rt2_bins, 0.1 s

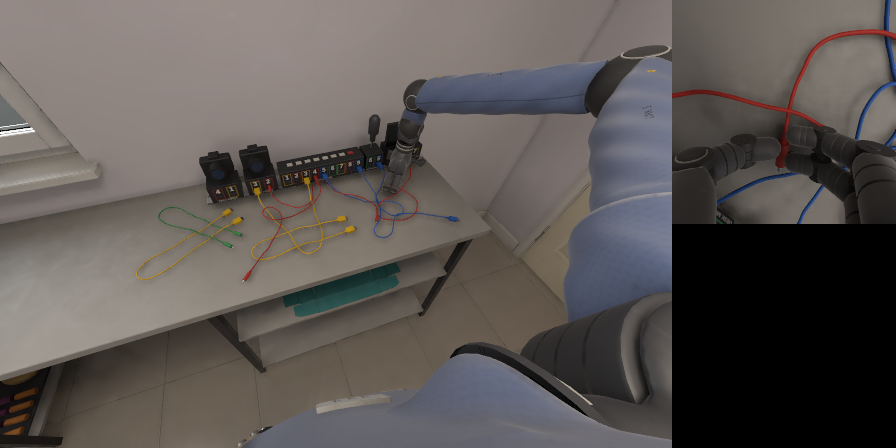R 808 -494 18, 5 6 -100, -75 66 0, 4, tips 0 -15 159, 15 11 160, -15 12 160. Base. Head -19 49. Camera 131 -34 703, 62 -21 -76, -32 -95 0

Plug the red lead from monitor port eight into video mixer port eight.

0 128 128 131 128 128 128 255 128 128 128 128 128 128 128 128 128 128 128 128 128 128
